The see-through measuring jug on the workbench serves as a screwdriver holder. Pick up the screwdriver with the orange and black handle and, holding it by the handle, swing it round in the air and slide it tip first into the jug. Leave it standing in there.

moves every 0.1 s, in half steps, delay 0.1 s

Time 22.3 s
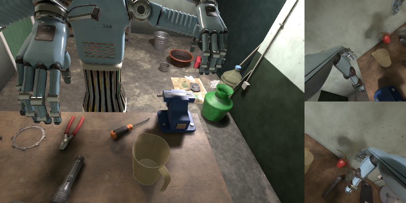C543 R458575325500600500511500401108t516523626i525655627m507655627r489656622l472656603e386560379 L547567376500600500489500599108t516477626i525345627m506345627r489344622l472344603e575573459

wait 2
Rr500488503l500497502
Rr499453501l502470515
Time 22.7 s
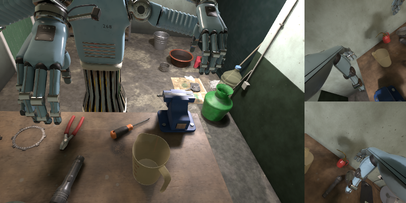C543 R458575325500600500511500401108t516523626i525655627m507655627r489653623l472655604e386560379 L547567376500600500489500599108t516477626i525345627m506345627r489344622l472344603e575573459

Ri501500500r500421477l507429508
Rr502426450l509414472
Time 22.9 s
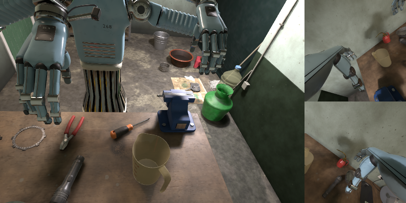C543 R458575325500600500511500401108t516523626i525655627m507655627r488604621l475619618e386560379 L547567376500600500489500599108t516477626i525345627m506345627r489344622l472344603e575573459

Rr502459453l504443448
Rr501489478l502479459
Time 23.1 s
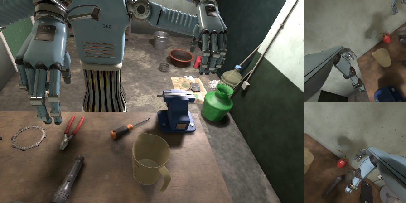C543 R458575326500600500511500401108t516522627i526655627m507655627r490565580l479563584e386560379 L547567376500600500489500599108t516477626i525345627m506345627r489344622l472344603e575573459

Rr501499497l500498480
Rr500499497l501499493
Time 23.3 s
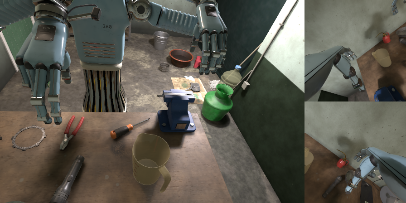C543 R458575325500600500511500401108t516523627i526655627m507655627r490564577l479561568e386560379 L547567376500600500489500599108t516477626i525345627m506345627r489344622l472344603e575573459

Rr500500496l501501496
R501502504t500505500i500494500m500494500r500499495l501500498
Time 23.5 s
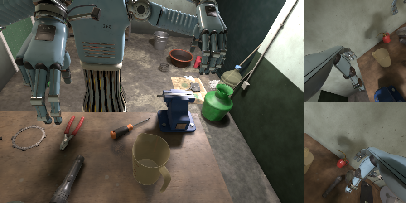C543 R458575325500600500511500401108t516523626i526655627m507655627r490563574l479561564e386560379 L547567376500600500489500599108t516477626i525345627m506345627r489344622l472344603e575573459

R511516515500496500500t500508502i500488500m500488500
R522534531500492500500t500510501i500488500m500488500r500500498
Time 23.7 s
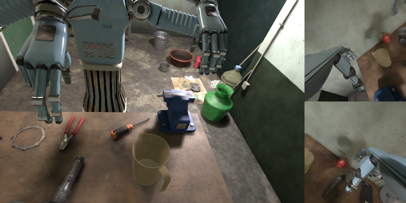C543 R460576327500600500512500401105t516527627i526648627m506649627r490563572l479561563e386561379 L547567376500600500489500599108t516477626i525345627m506345627r489344622l472344603e575573459

R531552545500490500500t500510500i500488500m500488500
R538562555500488500500t500513500i500488500m500488500
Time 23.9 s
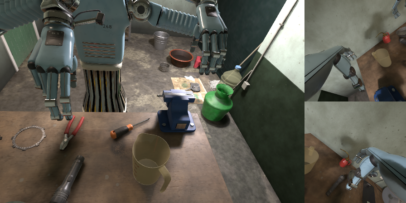C543 R463582332500600500516500401090t516534628i526641627m506641627r490563572l479561563e387565379 L547567376500600500489500599108t516477626i525345627m506345627r489344622l472344603e575573459

R541568558500486500500t500509500i500495500m500495500
R541570556500486500500i500495500m500495500
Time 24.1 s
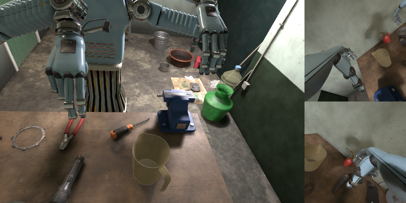C543 R468590338500600499521499402078t516539629i526634627m506635627r490563572l479561563e387570380 L548567376500600500489500599108t516477626i525345627m506345627r489344622l472344603e575573459

R539572553502484499500t500505499m500497500
R537574551502484499500t500504500
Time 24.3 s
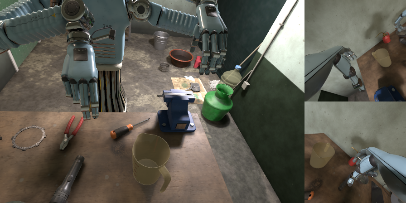C543 R472598344500600500527500404073t516543628i526632627m506633627r490563572l479561563e389575380 L548567376500600500489500599108t516477626i525345627m506345627r489344622l472344603e575573459

R534578550500482500500t500499500m501500500e505542509
R534580548500482500500t500502500i500497500m500498500r500500498l501500499e503542510
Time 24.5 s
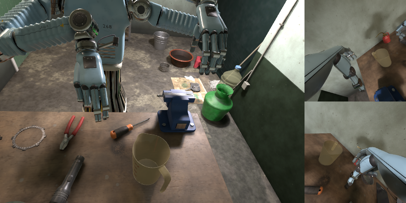C543 R476606350500600499533499406071t516544628i526632627m507632627r490563572l479561563e389580381 L548567376500600500489500599108t516477626i525345627m506345627r489344622l472344603e575573459

R531582545502482499500t500502500i500499500m500499500r500500499l501500500
R527584540502480499500t500503500i500498500m500498500r500500499l501500499
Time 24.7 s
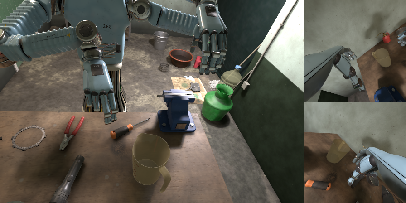C543 R480616355500600500540500408069t516545628i526630627m507631627r491563571l480561562e390585382 L548567376500600500489500599108t516477626i525345627m506345627r489344622l472344603e575573459

R523586535500478500500i500501500m500501500r500500501l500500501 L498498501
R520588531500478500500
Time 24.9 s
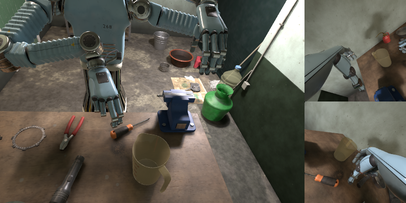C543 R482625359500600500547500412067t516546628i526630627m507631627r491563572l480561562e389591385 L547567376500600500489500599108t516477626i525345627m506345627r489344622l472344603e575573459

R515582521500480500500m500501500e485536519
R508570512501484497500r500500499l501500500e482524516
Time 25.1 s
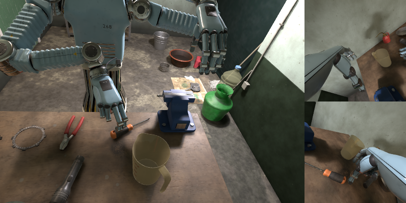C543 R484635362499600500554500416068t516546628i526631627m507632627r491563572l479561563e388595387 L547567376500600500489500599108t516477626i525345627m506345627r489344622l472344603e575573459

R502552506501488497500
R501538502500490500500
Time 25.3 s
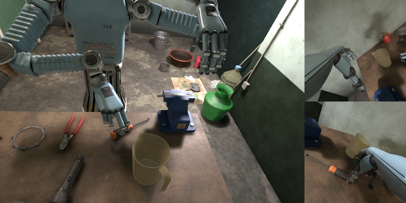C543 R485641362500600500558500419068t516546628i526631627m507632627r491563572l479561563e386597388 L547567376500600500489500599108t516477626i525345627m506345627r489344622l472344603e575573459

R500524500500494500500
R500510500
